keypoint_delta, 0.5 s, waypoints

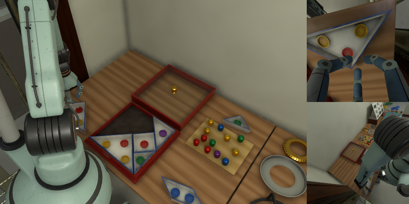R -384 852 787, 1 100 -2, -15 2 99, 28, tips 0 -22 146, 19 11 146, -19 11 147. Base. Camera 920, -1 75 66, 100 1 0

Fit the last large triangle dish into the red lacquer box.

R490507504499501499498499508t500499500i500500500m500500500 B500500500
